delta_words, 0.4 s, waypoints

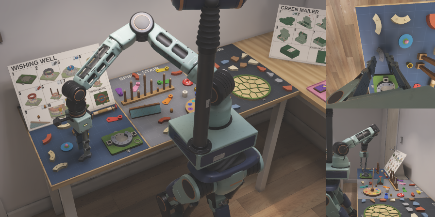R -321 1093 1127, 0 100 0, -66 0 75, 33. Base. Camera 1957, 0 62 78, 100 0 0

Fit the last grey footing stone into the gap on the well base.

R left 2 down 33 away 1 B500500500
